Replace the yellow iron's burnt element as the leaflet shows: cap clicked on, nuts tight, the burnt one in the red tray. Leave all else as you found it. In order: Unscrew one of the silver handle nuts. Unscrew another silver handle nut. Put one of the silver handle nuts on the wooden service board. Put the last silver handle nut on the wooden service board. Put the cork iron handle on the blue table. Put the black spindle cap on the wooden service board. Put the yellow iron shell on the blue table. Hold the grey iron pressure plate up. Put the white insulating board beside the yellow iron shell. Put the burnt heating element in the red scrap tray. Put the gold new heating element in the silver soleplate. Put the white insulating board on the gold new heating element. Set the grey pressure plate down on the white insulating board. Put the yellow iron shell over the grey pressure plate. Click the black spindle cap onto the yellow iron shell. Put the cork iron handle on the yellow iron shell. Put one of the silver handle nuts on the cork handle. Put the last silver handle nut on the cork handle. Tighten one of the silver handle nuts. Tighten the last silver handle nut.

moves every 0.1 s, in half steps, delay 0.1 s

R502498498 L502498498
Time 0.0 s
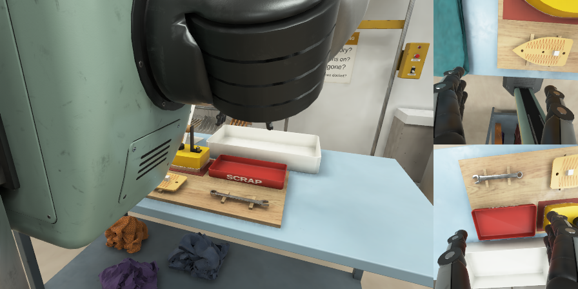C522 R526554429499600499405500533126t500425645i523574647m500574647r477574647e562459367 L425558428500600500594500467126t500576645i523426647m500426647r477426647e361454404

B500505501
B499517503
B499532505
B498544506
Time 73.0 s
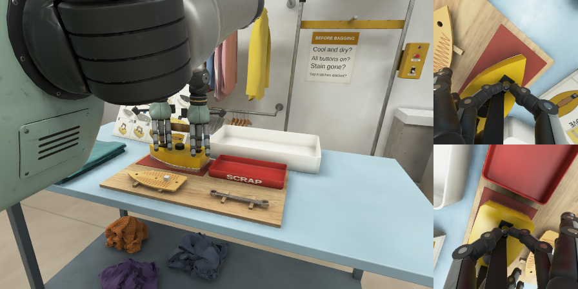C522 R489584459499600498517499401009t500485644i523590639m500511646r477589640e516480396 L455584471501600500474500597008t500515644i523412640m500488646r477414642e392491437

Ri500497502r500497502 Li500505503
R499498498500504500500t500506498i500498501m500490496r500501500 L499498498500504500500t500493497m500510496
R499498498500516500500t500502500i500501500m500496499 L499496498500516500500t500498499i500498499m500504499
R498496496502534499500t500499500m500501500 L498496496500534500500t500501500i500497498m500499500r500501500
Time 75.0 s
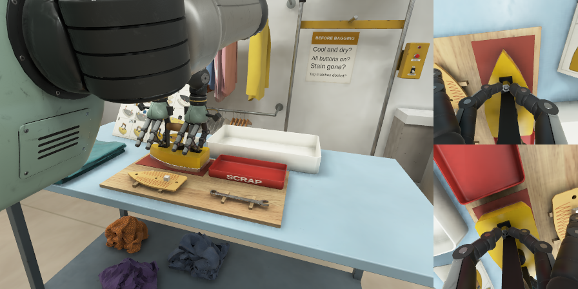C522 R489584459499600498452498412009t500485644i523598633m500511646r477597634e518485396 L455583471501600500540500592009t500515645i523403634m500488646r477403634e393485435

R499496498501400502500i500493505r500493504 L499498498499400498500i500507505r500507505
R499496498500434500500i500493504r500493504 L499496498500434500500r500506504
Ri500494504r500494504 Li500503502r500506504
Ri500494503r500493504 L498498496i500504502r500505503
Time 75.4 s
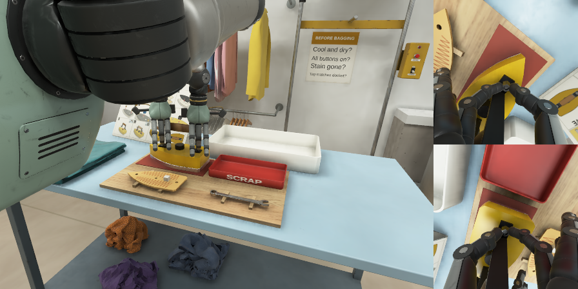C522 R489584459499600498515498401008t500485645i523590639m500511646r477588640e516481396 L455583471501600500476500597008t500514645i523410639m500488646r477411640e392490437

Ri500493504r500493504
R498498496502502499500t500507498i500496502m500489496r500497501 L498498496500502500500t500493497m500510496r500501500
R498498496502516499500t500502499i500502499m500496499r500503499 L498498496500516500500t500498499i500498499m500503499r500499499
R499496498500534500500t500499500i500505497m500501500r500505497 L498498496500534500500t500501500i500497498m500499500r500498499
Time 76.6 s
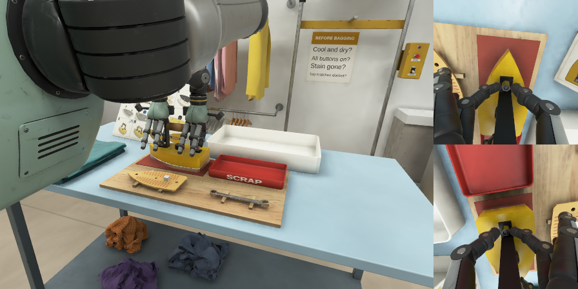C522 R489584459499600499461498408016t500481645i523588641m500515647r477587641e518485396 L455583471502600500530500595016t500518645i523410639m500485646r477413641e393486436

R499498498500546500500t500505500m500495500e494510505 L499498498501546502500t500495500m500505500
R499498498500582500500 L498498496503580501500
R500498496502568499500t500505500i500505496m500498500 L498498496502568499500t500499500m500505500
R500500496500532500500t500502499i500501499m500496498 L498498496500532500500t500498499m500504499
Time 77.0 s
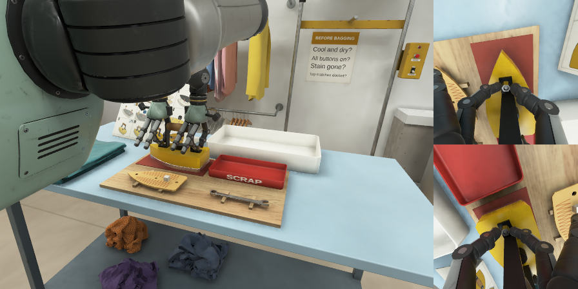C522 R489584459499600499435498424012t500484645i523601630m500514647r477601631e519487396 L455583471501600500558499581012t500516645i523400631m500486647r477399631e394483435

R499500498500484500500t500505497i500497503m500491496r500499501 L499498498500482500500t500494497i500501500m500508496r500503502
R497498499500444500500t500508496i500494505m500486494r500495504 L499498498500444500500t500490496i500504504m500512494r500506505
R499498498500420500500t500509496i500494505m500486494r500492506 L499498498499420498500t500490496i500507506m500513494r500506505
R499496498500408500500i500494505m500486494r500493506 L499498498499410498500t500490496i500507505m500513494r500506505
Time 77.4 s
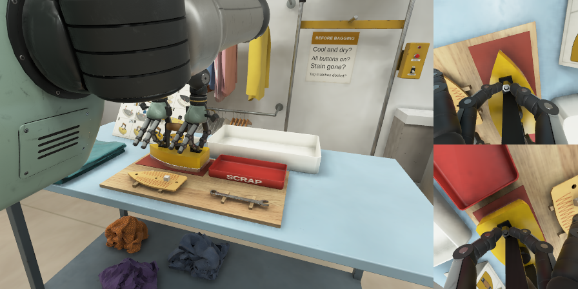C522 R489584459499600499439498421009t500485644i523601631m500512646r477601631e519487396 L455583471501600500553499585009t500515645i523401633m500488646r477401632e393484435

R499496498500400500500i500494505r500494505e482472500 L499496498500400500500i500507505r500506505
R499496498500400500500i500494505r500493505 L499496498498400501500r500507505
R499496498500434500500i500493505 L499498498500434500500i500506504r500507504
L498498496500476500500
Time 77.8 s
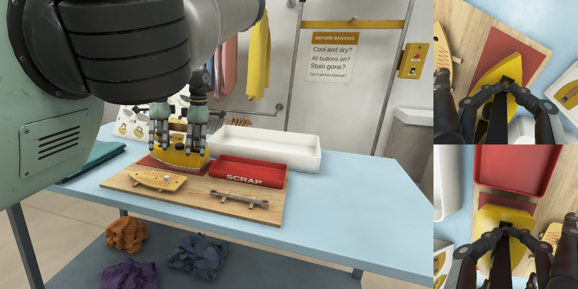C522 R489584459500600498506498400008t500485644i523594637m500512646r477593637e516481396 L455583471501600500485500599009t500515645i523409638m500488646r477407637e392490436

Rr500495503 Li500505503r500506503
Lr500507504
Rt500506498i500499501m500490496 L498496496500504500500t500493498i500501501m500510496r500505503
R498496496502516499500t500502499m500496499r500501499 L498496496500516500500t500498499i500499499m500503499r500499500
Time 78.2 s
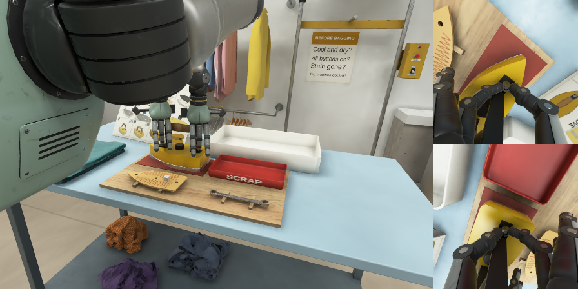C522 R489584459499600498516498401008t500486644i523589640m500512646r477587641e516480396 L455583471501600500474500597008t500515644i523414642m500488646r477415642e392491437

R498496496502536499500t500499500i500501500m500501500r500503498 L499498498500534500500t500501500m500499500r500495497e509488495
R498498496500568500500 L499498498502566499500i500499499
R499498498500588500500t500499500m500501500 L498496496502588499500t500501500i500496497m500499500
R499500498500562500500t500499500m500501500 L496498497500562500500t500501500i500495497m500499500
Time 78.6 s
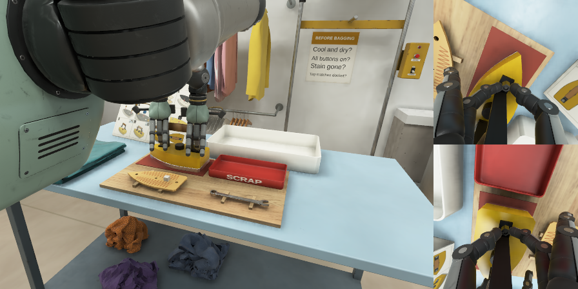C522 R489584459500600499497499400011t500484644i523589640m500513646r477587641e517482396 L455583471501600500493500600011t500516645i523416643m500487646r477414641e392488436

Rt500498500m500502500 L499498498500524500500t500502500i500493496m500498500
Rm500501499 Li500496497
R498498496500500500500 Li500497498
Rt500500499 Li500495496m500499500r500495497
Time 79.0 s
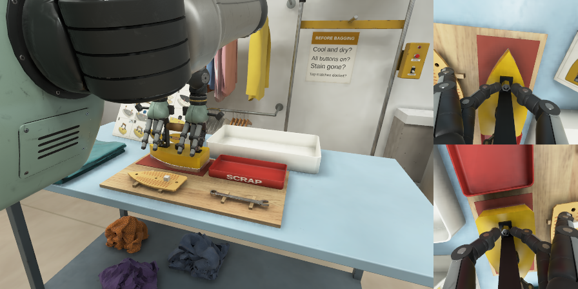C522 R489584459499600499462499408014t500483645i523588641m500515647r477588640e518485396 L455583471502600500530500595014t500517645i523413641m500485646r477412640e393486436

Rt500501500i500504497m500501500r500504498 Li500491493m500498500r500490494
R499498498500506500500i500515488m500500501r500514489 L496498497500506500500t500498500i500486489m500501500r500486489
R499498498500546500500t500503501m500497501 L496498497500546500500t500495500m500505500
R498498496500582500500t500504501 L499498498503582501500m500505500
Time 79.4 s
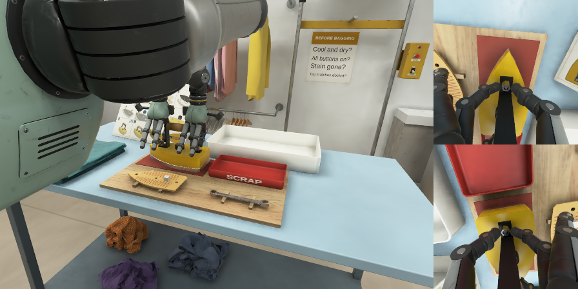C522 R489584459499600499461499408015t500482644i523589640m500515646r477591639e518485396 L455583471502600500531500595016t500518645i523407637m500484646r477406636e393486436

R500500496500570500500t500504500m500495500 L501498497503570501500t500499500m500505500
R500500496500530500500t500499500m500495500 L498498496500530500500t500498499m500503499r500499499
R499498498500482500500t500503499i500502498m500497499 L498498496500482500500t500495498i500502502m500508497r500500501
R499498498500444500500t500506498i500501499m500492497r500498502e486482503 L499498498500444500500t500491496i500506505m500513494r500503503
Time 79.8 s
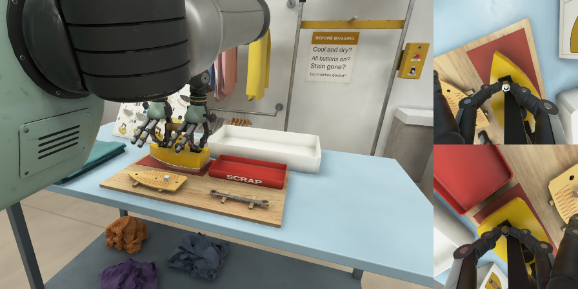C522 R489584459499600499425498434011t500484645i523601631m500513647r477602629e520488396 L455583471501600500569499572011t500516645i523398630m500487647r477398629e394483435

R499498498502420499500t500510496i500497503m500488494r500495504 L499500498499420498500t500490496m500514494r500506505
R501498497502410499500t500511495i500494505m500486493r500494505 L499498498499408498500t500490496i500506505m500514494r500506505
R499498498500400500500t500510496i500493506r500494505 L499498498500400500500i500506505r500506505e502522504
R499496498500398500500t500510496i500493505m500486494r500494505 L499498498498398501500i500507505r500506505
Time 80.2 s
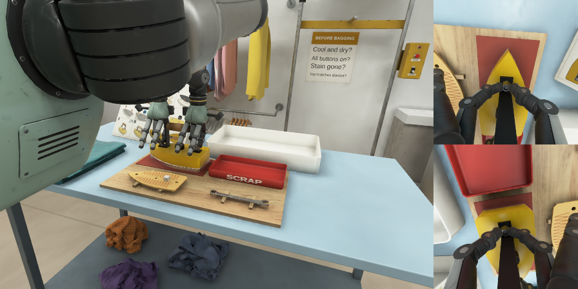C522 R489584459499600499468499405008t500485645i523598633m500511646r477598632e518484396 L455583471502600500523499597009t500515645i523403634m500488646r477402633e392487436

R499496498500434500500i500494504r500493505 L499498498500434500500r500507505
R499496498500476500500i500495503r500493504 L498498496500476500500i500504503r500507504
Rt500508497i500494503m500488495r500493504 Li500505503r500507504
Rt500505498i500494503m500492497r500493504 Li500505503r500507504
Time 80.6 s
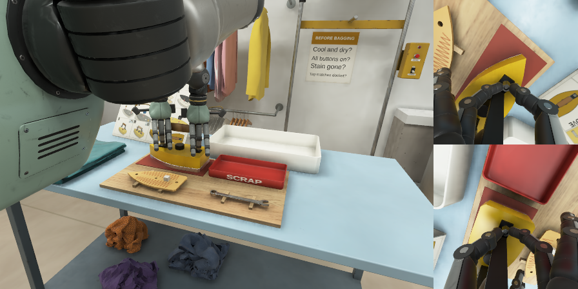C522 R489584459500600499517499401008t500486645i523590639m500512646r477591638e516480396 L455583471501600500474500597008t500514644i523410639m500488646r477410638e392490436

Rt500504499m500493498 Li500502501r500507504
Li500502501r500507504
Rr500499501 Li500503501r500507503
Ri500501499r500501500
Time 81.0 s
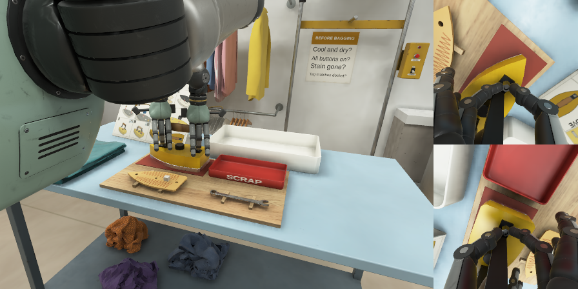C522 R489584459500600499517499401009t500485645i523584642m500512647r477585642e516480396 L455583471501600500475500597008t500515645i523414641m500488646r477417643e392490436

Li500503502
Li500504502
hold
Li500501500
R499496498500508500500t500502499m500496498 L496498497500508500500t500495498m500507497
